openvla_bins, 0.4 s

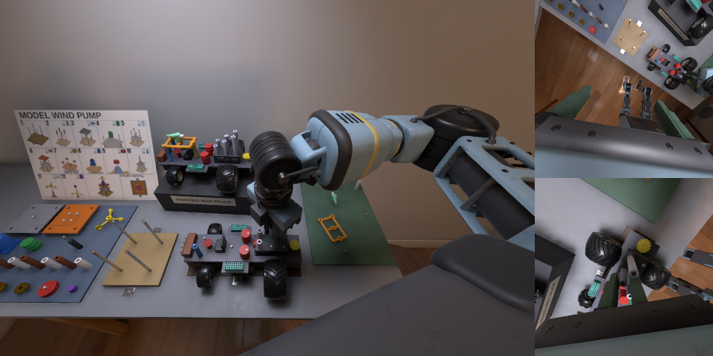R 12 120 444, 1 71 71, 65 54 -54, 19. L -298 -6 107, 0 71 71, 94 -24 24, 110. Base. Head -20 45. Camera 535, 0 -71 -71

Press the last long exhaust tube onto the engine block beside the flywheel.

128 118 118 128 128 128 43 128 128 128 128 128 128 255 128 128 128 128 128
